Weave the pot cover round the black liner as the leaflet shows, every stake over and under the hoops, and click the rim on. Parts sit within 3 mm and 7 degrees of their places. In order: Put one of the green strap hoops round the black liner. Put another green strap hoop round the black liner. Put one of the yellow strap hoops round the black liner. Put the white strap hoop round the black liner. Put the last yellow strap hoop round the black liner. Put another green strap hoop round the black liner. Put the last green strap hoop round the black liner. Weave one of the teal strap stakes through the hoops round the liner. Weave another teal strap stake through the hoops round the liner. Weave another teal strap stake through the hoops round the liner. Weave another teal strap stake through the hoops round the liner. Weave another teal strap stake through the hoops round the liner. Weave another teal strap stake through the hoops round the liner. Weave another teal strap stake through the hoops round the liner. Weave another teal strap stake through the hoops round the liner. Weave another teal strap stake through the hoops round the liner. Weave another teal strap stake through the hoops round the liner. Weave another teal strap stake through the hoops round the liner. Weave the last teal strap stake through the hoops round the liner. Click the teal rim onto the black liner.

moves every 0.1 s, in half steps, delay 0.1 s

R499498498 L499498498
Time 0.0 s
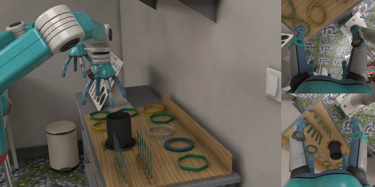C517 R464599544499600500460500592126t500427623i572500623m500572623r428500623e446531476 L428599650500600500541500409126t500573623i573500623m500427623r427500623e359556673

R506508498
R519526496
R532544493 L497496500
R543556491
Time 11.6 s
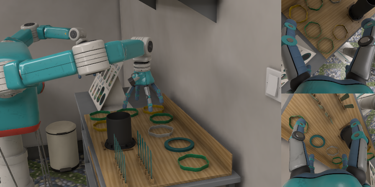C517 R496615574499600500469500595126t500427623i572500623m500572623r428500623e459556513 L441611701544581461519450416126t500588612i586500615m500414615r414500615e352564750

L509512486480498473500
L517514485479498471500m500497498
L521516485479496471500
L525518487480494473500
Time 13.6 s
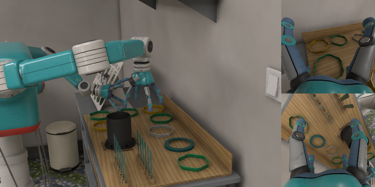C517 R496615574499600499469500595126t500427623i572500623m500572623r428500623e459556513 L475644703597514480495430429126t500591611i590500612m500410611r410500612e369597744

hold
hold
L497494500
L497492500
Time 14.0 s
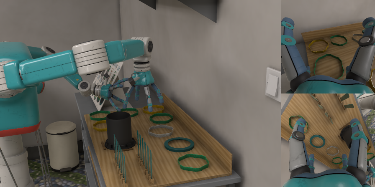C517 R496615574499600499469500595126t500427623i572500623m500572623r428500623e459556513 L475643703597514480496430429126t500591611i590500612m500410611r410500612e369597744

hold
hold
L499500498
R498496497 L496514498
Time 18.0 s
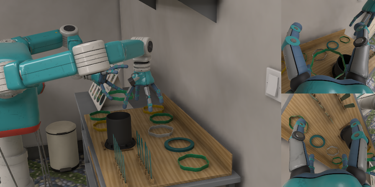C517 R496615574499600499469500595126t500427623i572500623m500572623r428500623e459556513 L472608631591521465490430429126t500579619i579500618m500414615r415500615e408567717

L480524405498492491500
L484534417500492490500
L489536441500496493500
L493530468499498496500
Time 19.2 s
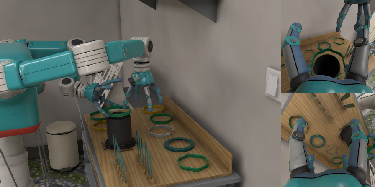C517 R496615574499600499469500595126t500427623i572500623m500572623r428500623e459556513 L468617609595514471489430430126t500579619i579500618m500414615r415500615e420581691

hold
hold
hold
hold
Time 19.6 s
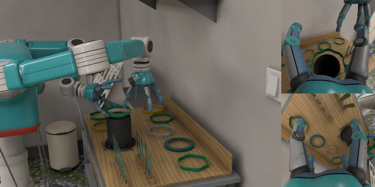C517 R496615574499600499469500595126t500427623i572500623m500572623r428500623e459556513 L468617609595514471489430430126t500579619i579500618m500414615r415500615e420581691

hold
hold
hold
hold
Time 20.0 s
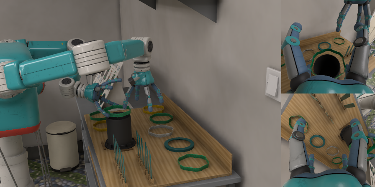C517 R496615574499600499469500595126t500427623i572500623m500572623r428500623e459556513 L468617609595514471489430430126t500579619i579500618m500414615r415500615e420581691

hold
hold
hold
hold
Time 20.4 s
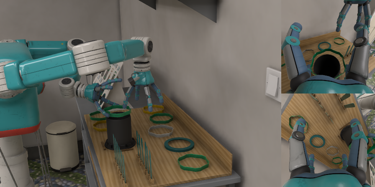C517 R496615574499600499469500595126t500427623i572500623m500572623r428500623e459556513 L468617609595514471489430430126t500579619i579500618m500414615r415500615e420581691

hold
hold
hold
hold
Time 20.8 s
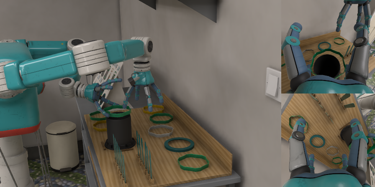C517 R496615574499600499469500595126t500427623i572500623m500572623r428500623e459556513 L468617609595514471489430430126t500579619i579500618m500414615r415500615e420581691

hold
hold
hold
hold
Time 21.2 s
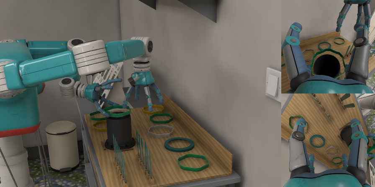C517 R496615574499600499469500595126t500427623i572500623m500572623r428500623e459556513 L468617609595514471489430430126t500579619i579500618m500414615r415500615e420581691

hold
hold
hold
hold
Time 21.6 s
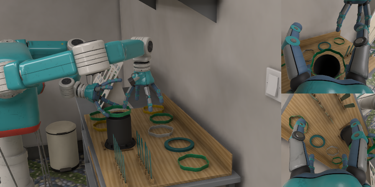C517 R496615574499600499469500595126t500427623i572500623m500572623r428500623e459556513 L468617609595514471489430430126t500579619i579500618m500414615r415500615e420581691

hold
hold
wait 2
L503508500501498502500
L507520502502498503500
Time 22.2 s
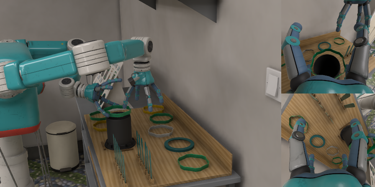C517 R496615574499600499469500595126t500427623i572500623m500572623r428500623e459556513 L468617609595514471489430430126t500579619i579500618m500414615r415500615e420581691

L504524502
L498522501501500502500
L497524500
L497528500
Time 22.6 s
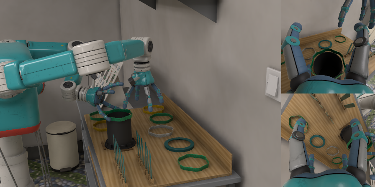C517 R496615574499600499469500595126t500427623i572500623m500572623r428500623e459556513 L469622609595516472491431429126t500579619i579500618m500414615r415500615e420584691

L497542500
L500554500
L500560500
L497562500
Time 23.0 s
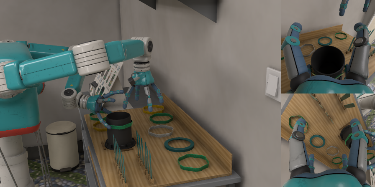C517 R496615574499600499469500595126t500427623i572500623m500572623r428500623e459556513 L469632609595516472491431429126t500579619i579500618m500414615r415500615e420590689

L497560500
L497554500
L498538501
L497522500
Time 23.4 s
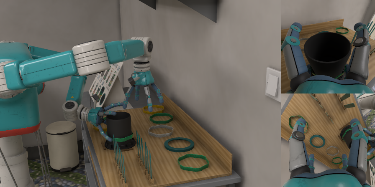C517 R496615574499600499469500595126t500427623i572500623m500572623r428500623e459556513 L469645609595516472491431429126t500579619i579500618m500414615r415500615e418600687

L499510498
hold
hold
hold
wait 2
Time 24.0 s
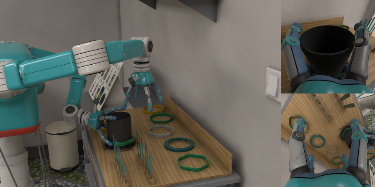C517 R496615574499600499469500595126t500427623i572500623m500572623r428500623e459556513 L469649609594516472491431429126t500579619i579500618m500415615r415500615e417602686

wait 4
L498496501m500505503r505500503
L498494501t500504498i504500498m500502501r501500501
Lt500509494i509500495m500497498r497500498
L499492498t500511492i511500493m500495496r495500496
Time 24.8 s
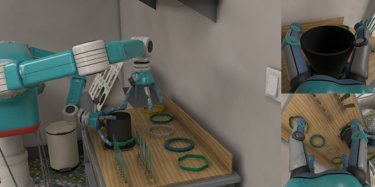C517 R496615574499600499469500595126t500427623i572500623m500572623r428500623e459556513 L469648610594516472491431429126t500582617i582500617m500414614r414500614e417602687

Li509500494m500495496r495500496
L496496501m500496497
L484492505t500502499m500498499r498500499
L467486509
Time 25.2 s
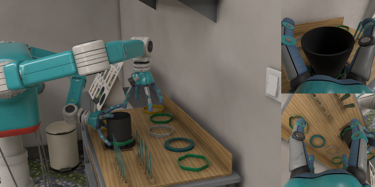C517 R496615574499600500469500595126t500427623i572500623m500572623r428500623e459556513 L468648610595516472491431429126t500590611i590500612m500410612r411500612e417601687

L455470516500502503500
L450460527500508507500
L452460553499514516500m500501500
L457464576497518520500
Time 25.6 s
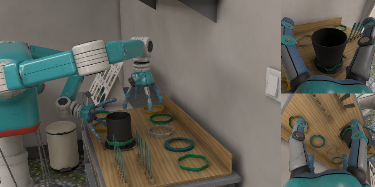C517 R496615574499600500469500595126t500427623i572500623m500572623r428500623e459556513 L459642615592520468491430429126t500591611i591500611m500408611r409500611e417597693

L477468594493516518500e459424610
L502472600490512510500e446434605
L520476602488506504500
L530480602487500499500
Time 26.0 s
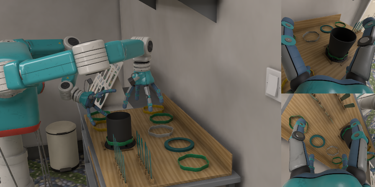C517 R496615574499600500469500595126t500427623i572500623m500572623r428500623e459556513 L456636636586528457491425434126t500591611i591500611m500411612r409500611e409582716

L529482603486496495500
L520486605486494495500
L500490604490494493500
L482496603494494492500e419504552
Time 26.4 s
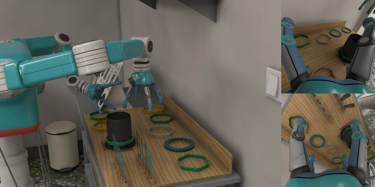C517 R496615574499600500469500595126t500427623i572500623m500572623r428500623e459556513 L462633658588522457491419442126t500591611i591500611m500411612r409500611e393578734

L460502597498494491500e419498545
L444508589504492492500e415500540
L433516581510492493500e418500533
L430522577514492492500
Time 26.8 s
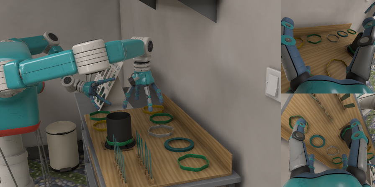C517 R496615574499600499469500595126t500427623i572500623m500572623r428500623e459556513 L453634680591516462490420441126t500591611i591500611m500411612r409500611e375578745

R499496498 L433526571516490491500
L440530564517490490500
L459532542512494493500
L481530521508496497500
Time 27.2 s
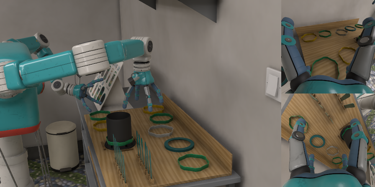C517 R496615574499600500469500595126t500427623i572500623m500572623r428500623e459556513 L439641695594514470489429431126t500591611i591500611m500411612r409500611e359579750

L495518506
hold
hold
hold
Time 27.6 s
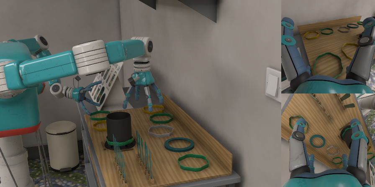C517 R496615574499600499469500595126t500427623i572500623m500572623r428500623e459556513 L438644697595514472489430429126t500591611i591500611m500411612r409500611e358582750

L503512498
L506526498500502500500
L507530500e522520493
L506526498
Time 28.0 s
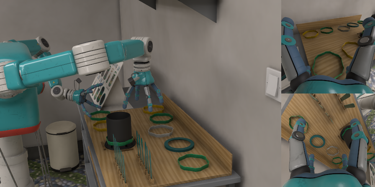C517 R496615574499600499469500595126t500427623i572500623m500572623r428500623e459556513 L439648697595514471488430429126t500591611i591500611m500411612r409500611e359584749

L508514497
L509506496
hold
hold
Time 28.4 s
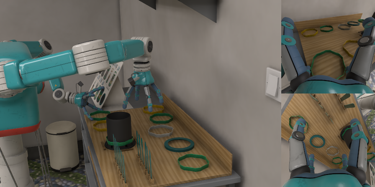C517 R496615574499600499469500595126t500427623i572500623m500572623r428500623e459556513 L441652696595514471488430429126t500591611i591500611m500411612r409500611e363587748

hold
L500498500t500496503i496500503m500504503r504500503
L500500500t500495504i495500504m500505504r505500504
L498502501t500495504
Lt500495504i495500504m500499500r500500499
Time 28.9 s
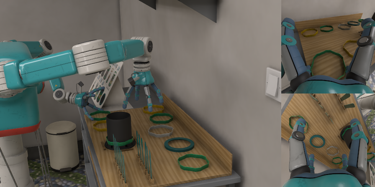C517 R496615574499600499469500595126t500427623i572500623m500572623r428500623e459556513 L442652696595514471488430429126t500587614i588500614m500413614r412500613e363588748

L499500498t500495504i494500504m500499499r499500499
L499500498t500498501i496500502m500504502r505500503
Lt500498500i495500502m500508504r508500505
Lt500497501i494500502m500509505r510500506
